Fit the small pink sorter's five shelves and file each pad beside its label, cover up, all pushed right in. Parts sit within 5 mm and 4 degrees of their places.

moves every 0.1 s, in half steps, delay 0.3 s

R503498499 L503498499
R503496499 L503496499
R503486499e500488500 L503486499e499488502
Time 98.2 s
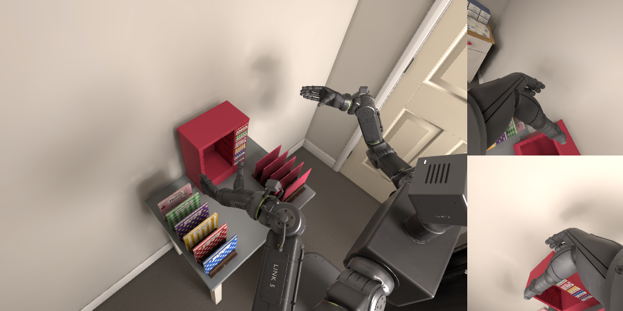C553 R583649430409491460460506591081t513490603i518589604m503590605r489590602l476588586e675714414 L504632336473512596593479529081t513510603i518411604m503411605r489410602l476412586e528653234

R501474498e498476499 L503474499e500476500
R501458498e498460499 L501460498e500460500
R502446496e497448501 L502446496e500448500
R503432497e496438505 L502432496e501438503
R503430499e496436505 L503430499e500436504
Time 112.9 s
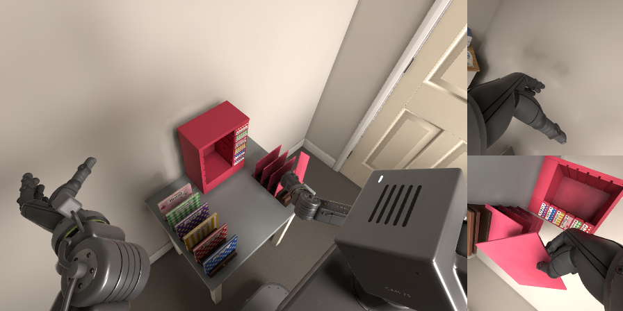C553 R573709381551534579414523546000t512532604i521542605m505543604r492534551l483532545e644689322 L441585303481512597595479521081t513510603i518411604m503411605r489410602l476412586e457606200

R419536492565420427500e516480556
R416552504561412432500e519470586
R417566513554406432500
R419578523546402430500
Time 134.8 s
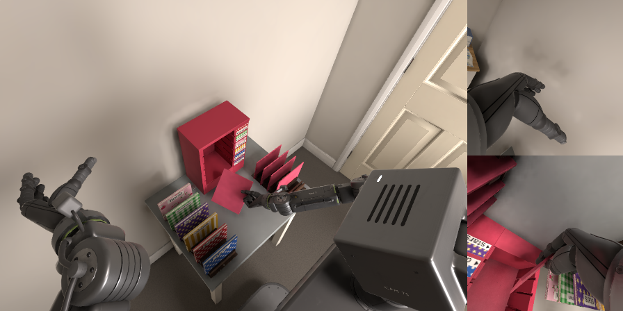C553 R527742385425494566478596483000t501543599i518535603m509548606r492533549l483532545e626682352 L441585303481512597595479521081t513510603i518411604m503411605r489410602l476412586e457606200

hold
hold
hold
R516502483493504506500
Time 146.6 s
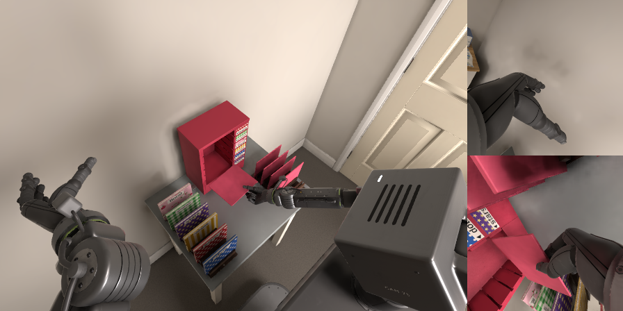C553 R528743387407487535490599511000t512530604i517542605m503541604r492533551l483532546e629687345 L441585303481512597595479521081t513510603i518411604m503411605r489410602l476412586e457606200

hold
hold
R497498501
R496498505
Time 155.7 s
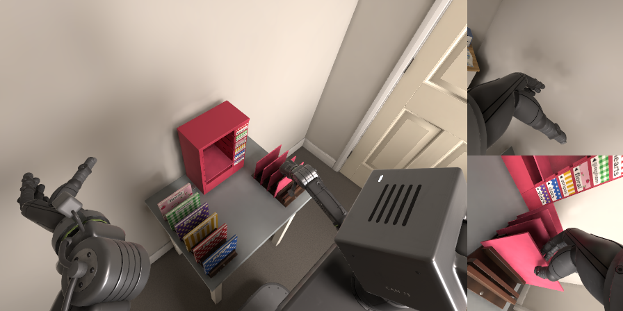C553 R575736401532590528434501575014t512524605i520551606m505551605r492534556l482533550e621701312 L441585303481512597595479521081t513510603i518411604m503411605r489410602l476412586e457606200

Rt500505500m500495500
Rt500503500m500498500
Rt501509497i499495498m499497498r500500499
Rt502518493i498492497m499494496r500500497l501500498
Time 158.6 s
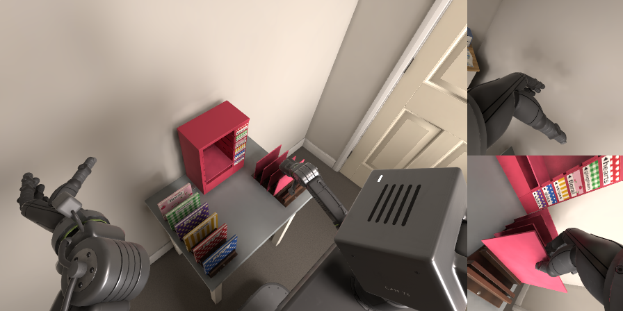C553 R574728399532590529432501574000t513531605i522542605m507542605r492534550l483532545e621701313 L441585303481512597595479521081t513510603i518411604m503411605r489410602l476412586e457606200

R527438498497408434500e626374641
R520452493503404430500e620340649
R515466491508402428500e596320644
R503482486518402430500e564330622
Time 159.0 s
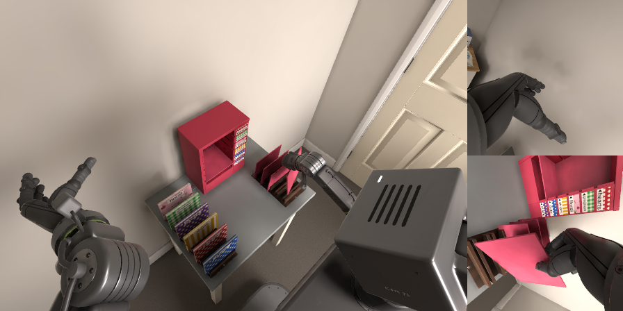C553 R576715399540583538415518549000t513531605i522541605m507543605r492534550l483532545e632694326 L441585303481512597595479521081t513510603i518411604m503411605r489410602l476412586e457606200

R492496482528404432500e533378583
R480510475541406437500
R467520471552408443500
R450530464560408449500e493528486
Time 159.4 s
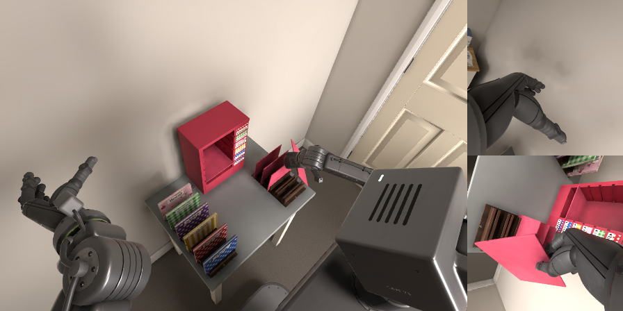C553 R578708399542564564414550505000t513531605i522541605m507543605r492534550l483532545e648670348 L442585303481512597595479521081t513510603i518411604m503411605r489410602l476412586e457606200

R437538463567408454500e489546474
R425546462570404462500
R415552465572402467500
R408556466570396473500
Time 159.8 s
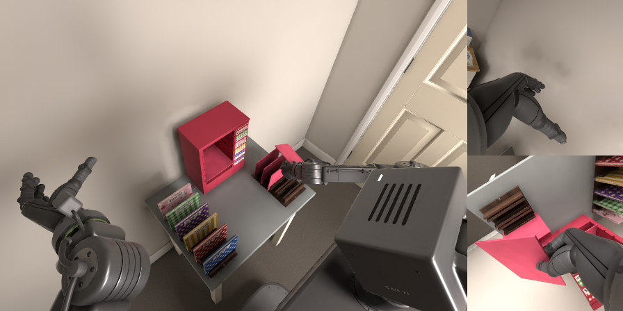C553 R573709396518534592438577484000t513531605i522541605m507543605r492534550l483532545e649663352 L441585303481512597595479521081t513510603i518411604m503411605r489410602l476412586e457606200

R405560469565392475500
R402560475554390475500
R403560484544394473500
R405556493534404471500
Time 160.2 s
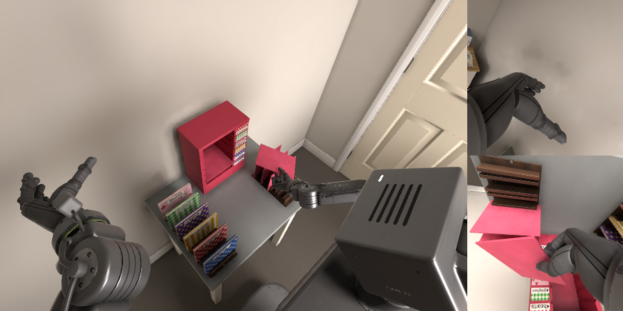C553 R559716391472498596462592491000t512531605i522541605m507543605r492534550l483532545e647671348 L441585303481512597595479521081t513510603i518411604m503411605r489410602l476412586e457606200

R409550499525416471500
R420538506517434475500
R433528509511450479500
R458516508506468485500
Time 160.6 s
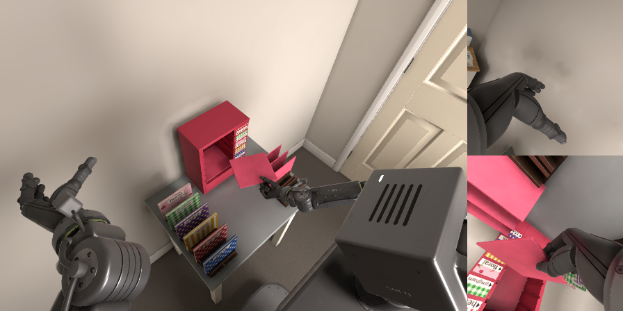C553 R541725387424483563478597500000t512531605i522541605m507543605r492534550l483532545e642673350 L442585303481512597595479521081t513510603i518411604m503411605r489410602l476412586e457606200

R478508506
hold
hold
hold
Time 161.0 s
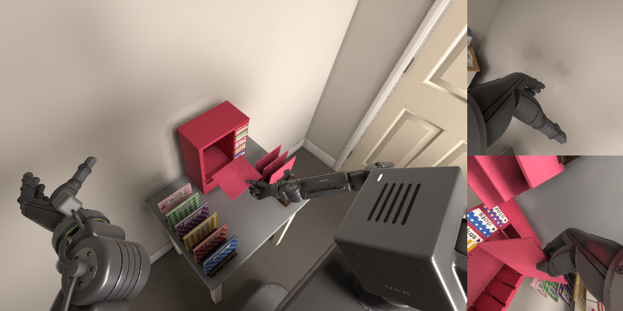C553 R529730387407489535490599503000t512531605i522541605m507543605r492534550l483532545e633671359 L441585303481512597595479522081t513510603i518411604m503411605r489410602l476412586e457606200

hold
R501500498495500502500
R501500498492498503500
R499502497484496507500
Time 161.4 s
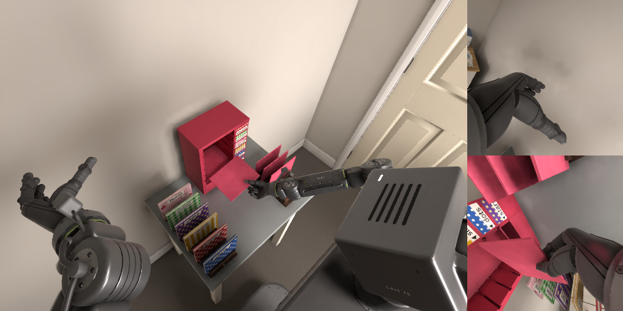C553 R528731387406491532491600503000t512531605i522541605m507543605r492534550l483532545e632671360 L442585303481512597595479521081t513510603i518411604m503411605r489410602l476412586e457606199

R499502497482496508500
R499504497481496509500
R499502497484496508500
R501502498
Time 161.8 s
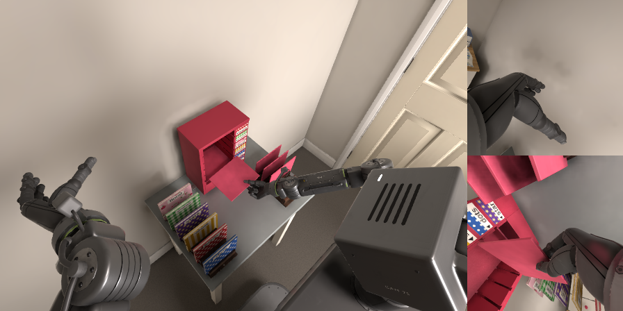C553 R528731387406491531489599498000t512531605i522541605m507543605r492534550l483532545e632670360 L441585303481512597595479521081t513510603i518411604m503411605r489410602l476412586e457606200

hold
hold
hold
hold
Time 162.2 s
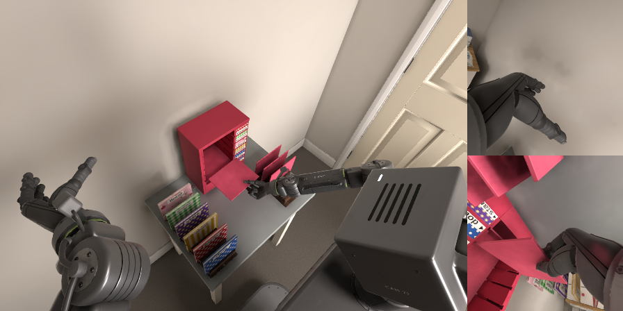C553 R528732387405490531486598489000t512531605i522541605m507543605r492534550l483532545e632671359 L441585303481512597595479521081t513510603i518411604m503411605r489410602l476412586e457606199

R500498500500498500500
R499500502
R496500505500496500500
R495500507
R494498508
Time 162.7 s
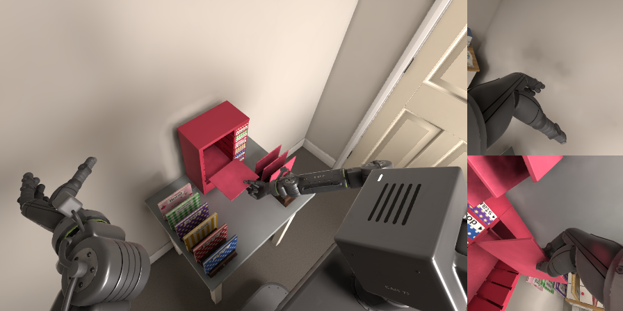C553 R528732387405490530486598489000t512531605i522541605m507543605r492534550l483532545e632672359 L441585303481512597595479521081t513510603i518411604m503411605r489410602l476412586e457606199

R492498510
R491498511
R490498513
R492498514
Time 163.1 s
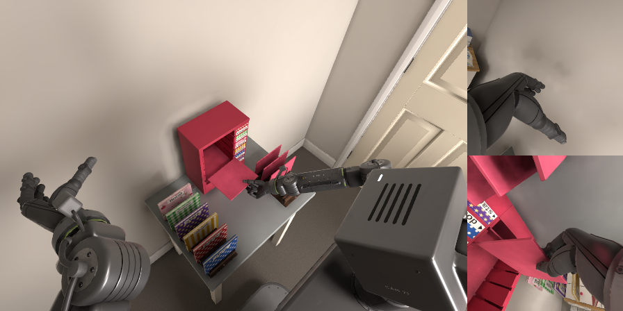C553 R527732388405490529486598488000t512531605i522541605m507543605r492534550l483532545e630671360 L441585303481512597595479521081t513510603i518411604m503411605r489410602l476412586e457606200

R495498513
R497498514
R497498514
R491498511502502501500
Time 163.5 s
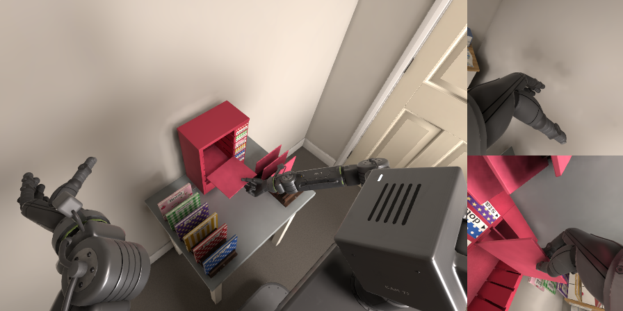C553 R525732390405490529486598488000t512531605i522541605m507543605r492534550l483532545e629671361 L441585303481512597595479521081t513510603i518411604m503411605r489410602l476412586e457606199

R485500509502504501500
R480500507502508501500
R476498505500510500500
R475498507500510500500
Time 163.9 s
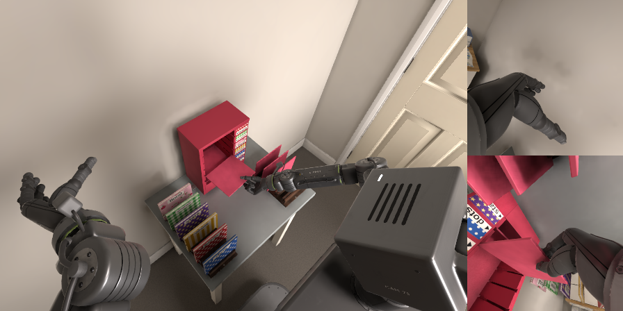C553 R524732392405490529486598488000t512531605i522541605m507543605r492534550l483532545e627671362 L441585303481512597595479521081t513510603i518411604m503411605r489410602l476412586e457606199

R478498506500508500500
R484498507
hold
hold
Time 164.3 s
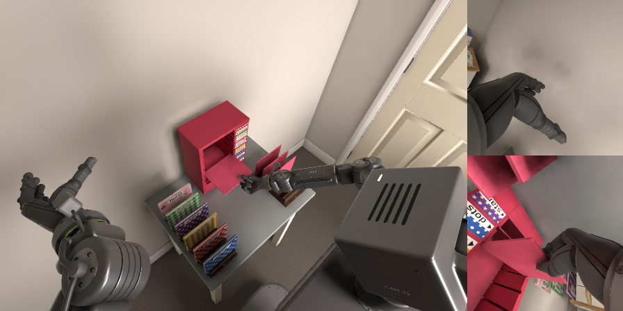C553 R521732394406490533485598489000t512531605i522541605m507543605r492534550l483532545e624672363 L441585303481512597595479521081t513510603i518411604m503411605r489410602l476412586e457606199

hold
hold
R494498510
R483498521
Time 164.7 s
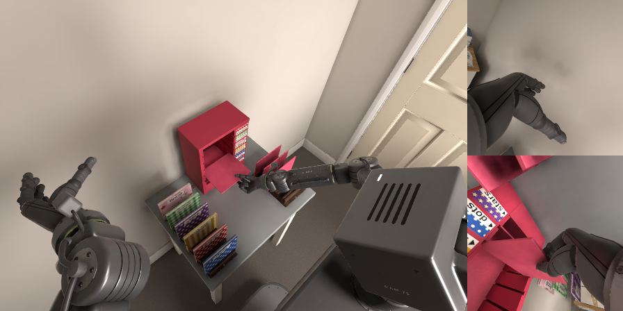C553 R518732395407490535485598490000t512531605i522541605m507543605r492534550l483532545e622672363 L441585303481512597595479521081t513510603i518411604m503411605r489410602l476412586e457606199

R466498540
R452498554
R440498566
R437498574
R441496571
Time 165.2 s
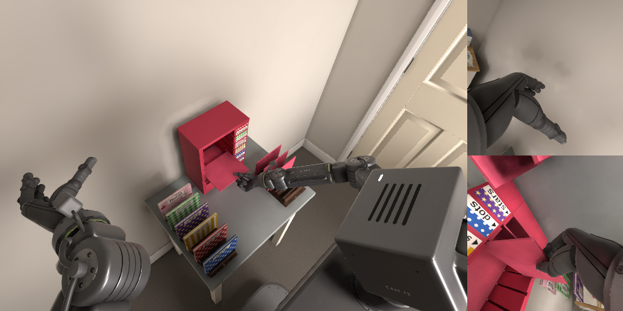C553 R516732397407490535485598490000t512531605i522541605m507543605r492534550l483532545e619672364 L442585303481512597595479521081t513510603i518411604m503411605r489410602l476412586e457606199

R448496563
R459496546
R471498533
R483498521
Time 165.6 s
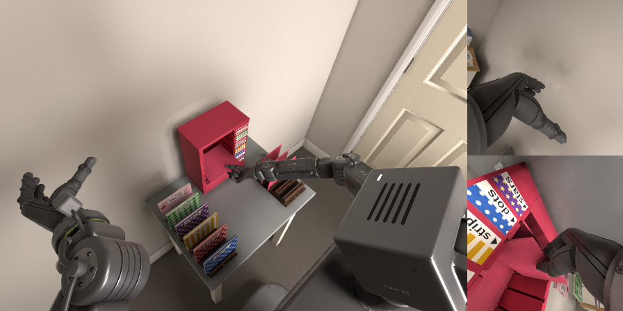C553 R507732408407489534485598490000t512531605i522541605m507543605r492534550l483532545e606672366 L441585303481512597595479522081t513510603i518411604m503411605r489410602l476412586e457606199

R491498511
R495498507
hold
hold
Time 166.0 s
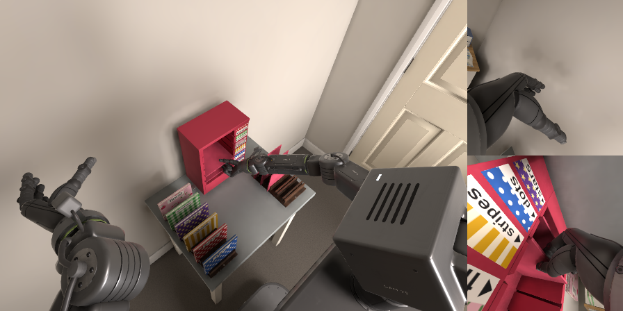C553 R501732415407490535485598489000t512531605i522541605m507543605r492534550l483532545e597672367 L441585303481512597595479521081t513510603i518411604m503411605r489410602l476412586e457606199

hold
hold
hold
Rt503518493i497493497m498492496l500500501
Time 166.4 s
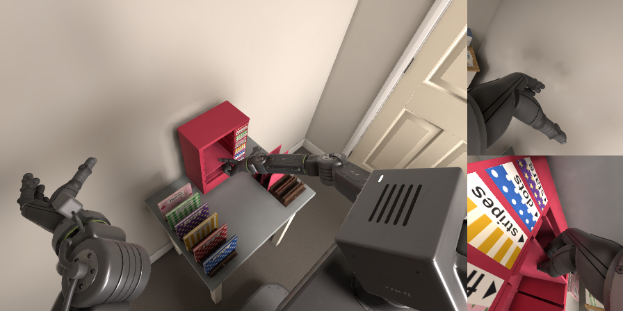C553 R500732415407490535485598490000t511531604i522541605m507543605r492534550l483532545e596672366 L442585303481512597595479521081t513510603i518411604m503411605r489410602l476412586e457606199

R497498501t501506498i499498499m499497499l499500500
Rt500499500i500501500m500501500l500500499
Rt500499500m500501500l501500500
Rt501499500i500502501m500502500l501500500
Rt501498500i500502501m500502500
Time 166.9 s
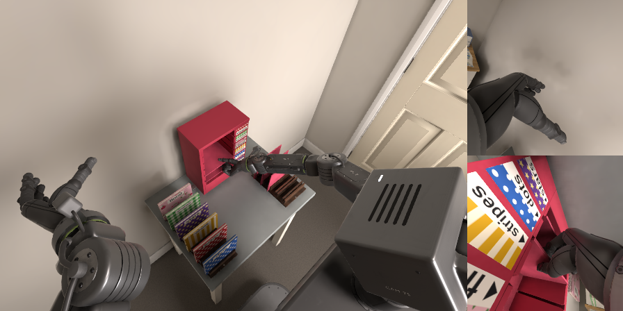C553 R500732416407490535485598490000t510530605i522541605m507543605r492534550l482532545e596672366 L441585303481512597595479521081t513510603i518411604m503411605r489410602l476412586e457606199

R506498496t501495500i499506501m500506500r500500501l500500501
R509498493t501491500i498513500m500513499r500500503l500500503
R515500485t501488500i499513499m500517499r500500503l500500502
R523502477t501492500i499513499m498520499r500500503
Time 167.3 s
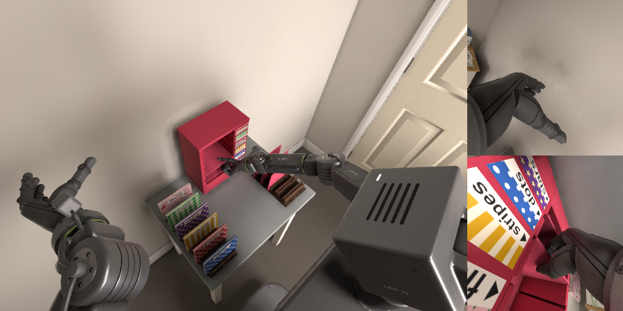C553 R500732416407490535485598490004t511528605i522544606m507546605r492534550l483532545e595672366 L441585303481512597595479521081t513510603i518411604m503411605r489410602l476412586e457606199

R536506461t501497500i499509499m498521500r499500503l500500501
R547508450497502503500m498520501
R558498444489514511500i499501500m498511501l500500501
R568492441478528521500m500499502r500500501l500500501
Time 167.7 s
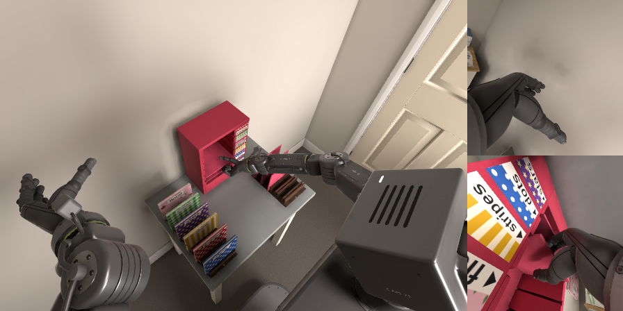C553 R502732413407490535486598490028t512517605i521558606m506558603r492534553l483532547e598671367 L441585303481512597595479521081t513510603i518411604m503411605r489410602l476412586e457606199

R578484443464548535500m501492502
R585478451450566547500m501491501l500501501
R591476462439582559500m501494500
R599474476429594566500
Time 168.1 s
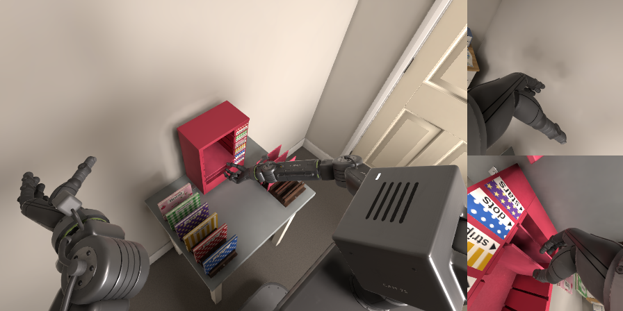C553 R510732406411488543479596484034t512518605i520560606m504569605r491533555l482532549e610674365 L441585304481512597595479521081t513510603i518411604m503411605r489410602l476412586e457606199

R607476488423602570500l500500501
R613478499423606570500m500499500
R614480506421608571500e483572322
R612482512421608571500
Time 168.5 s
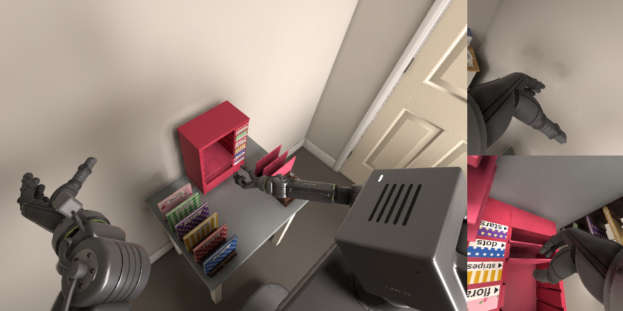C553 R523728400441486580443577471030t512518605i520560606m505561605r492533555l482533550e624687347 L442585303481512597595479521081t513510603i518411604m503411605r489410602l476412586e457606199

R608484516420608573500
R603488519421608571500e443530418
R597490523420608573500e451518467
R591494527421606571500e466508510
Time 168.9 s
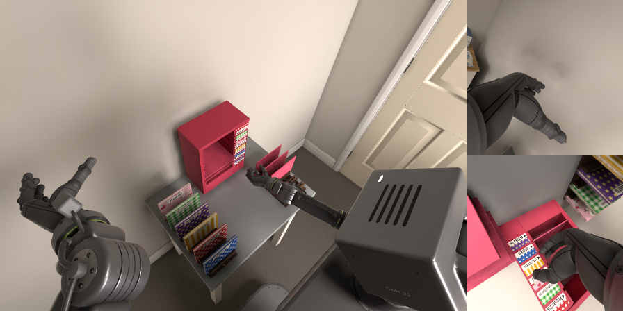C553 R541725402493514599409539488030t512518605i520560606m505561605r492533555l482532550e625698321 L441585303481512597595479521081t513510603i518411604m503411605r489410602l476412586e457606200

R581498529423604570500e463504528
R572500530428598565500e469500543
R559504524437586558500e465498542
R548504520448570548500e464500535
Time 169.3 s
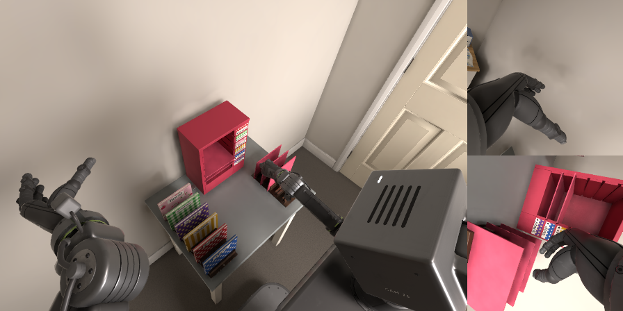C553 R557725406531558575406507533030t512518605i520560606m505560605r492533555l482532550e618702313 L441585303481512597595479521081t513510603i518411604m503411605r489410602l476412586e457606200

R531504513465546531500
hold
R506500502492510508500
hold
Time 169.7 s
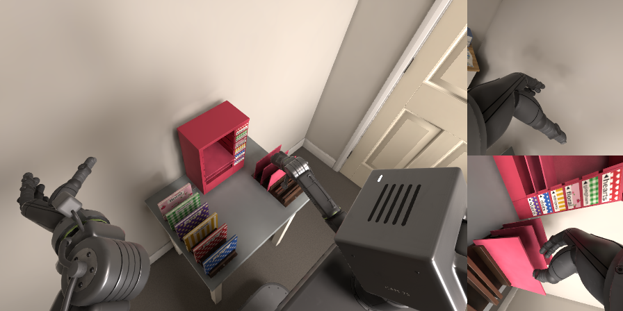C553 R567727408533587535429499570030t512518605i520560606m505560605r492533555l482532550e613702318 L441585303481512597595479521081t513510603i518411604m503411605r489410602l476412586e457606200

R503500499
hold
hold
hold
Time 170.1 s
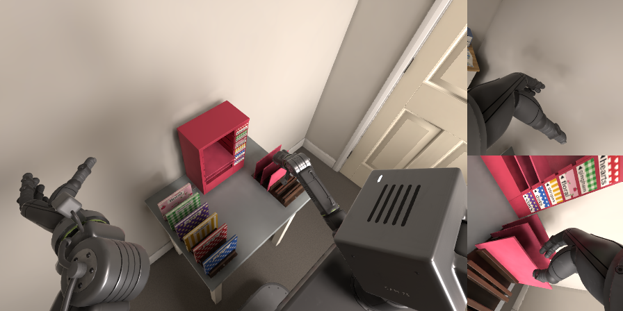C553 R568727409531591528434500575030t512518605i520560606m505560605r492533555l482532550e611702320 L441585303481512597595479521081t513510603i518411604m503411605r489410602l476412586e457606200

R502510501t500506500i500493500m500495500
R502524501501500498500
R504540502t500506500i500493500m500495500e510498502
R503548499t500505500i500493500m500495500e513498501
R504546500t500505500i500493500m500495500e511498500
R503538499t500505500i500493499m500495500
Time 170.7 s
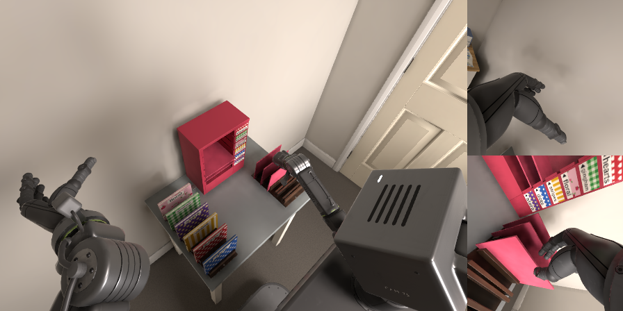C553 R568730409532591528434500575020t512523605i520554606m505556605r492533555l482532550e611702320 L441585303481512597595479521081t513510603i518411604m503411605r489410602l476412586e457606200

R503526499t500506500i500492499m500495500
Rt500506500m500495500
Rt500506500m500495500
R500502500t500501500i500500499m500495500
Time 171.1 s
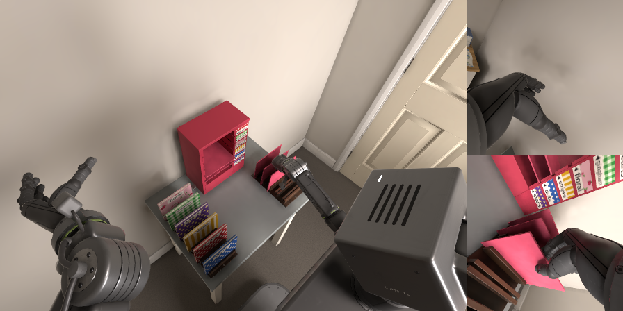C553 R568736409532590528434500575008t512528605i520546606m505551605r492533555l482532550e612702319 L441585303481512597595479521081t513510603i518411604m503411605r489410602l476412586e457606200

Rt501502499i500499499
Rt501512496i498494498m500497498r500500499l500500499
Rt502521492i497490497m499494496r500500498l501500498
Rt503525489i497487495m499491494r500500497
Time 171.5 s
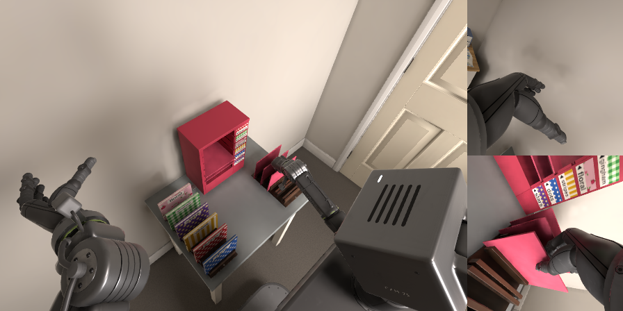C553 R568738409532590528434500575002t512530606i520545606m505545606r492533555l482532550e612702319 L441585303481512597595479521081t513510603i518411604m503411605r489410602l476412586e457606200

Ri497487494l501501498
Ri496486494r500500498l501500498
Rr500500498l501500498
Rr500500498l500500498
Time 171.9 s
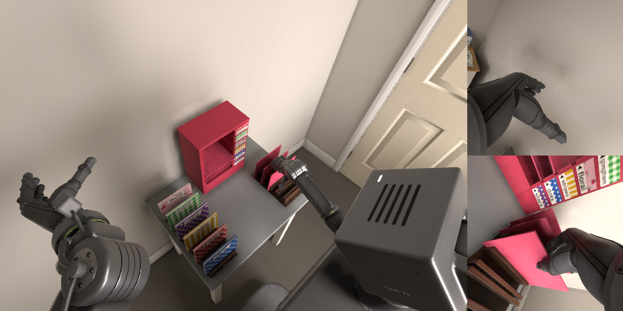C553 R568738409532590528434500575000t512533605i522544606m505544605r492533553l482532548e612702319 L441585303481512597595479521081t513510603i518411604m503411605r489410602l476412586e457606200

hold
Rr500500498l500500498
Rl501499500
Ri495490496
Rr500501499
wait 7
R501486498
R500470496
R495446491
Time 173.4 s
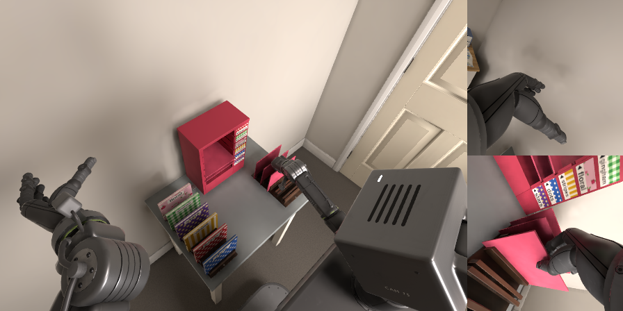C553 R568738409532590528434500575000t513533605i522544606m506545605r492534549l483532546e612702319 L441585303481512597595479521081t513510603i518411604m503411605r489410602l476412586e457606200

R490428487498496499500
R490414476498484495500
R494410467496470488500
R500412457495448476500
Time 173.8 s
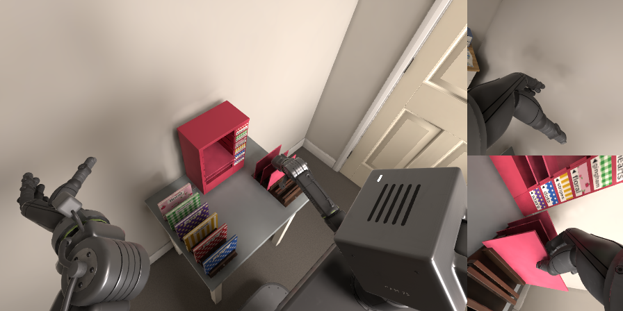C553 R567733408532591528434500575000t513533605i522544606m506545605r492534549l483532546e612702319 L441585303481512597595479521081t513510603i518411604m503411605r489410602l476412586e457606200

R505416450494432467500e577466554
R507428447495422459500e623428594
R509440447498418454500e642392622
R510454446500416448500e638360637
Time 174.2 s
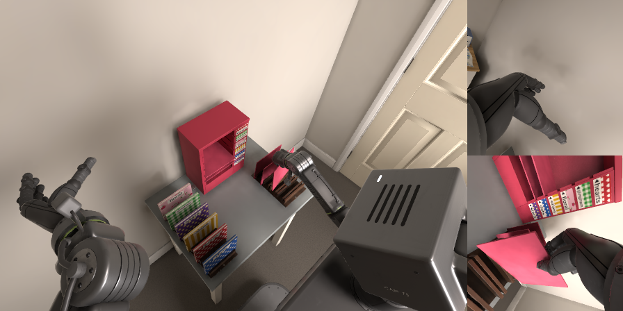C553 R566720404533589532422506563000t512533604i522544606m506545605r492534549l483532546e616701322 L441585303481512597595479521081t513510603i518411604m503411605r489410602l476412586e457606200

R508464443504410443500e610340636
R504474443510404439500e577336627
R499486445520402437500e544352609
R494498452529402441500e519396575
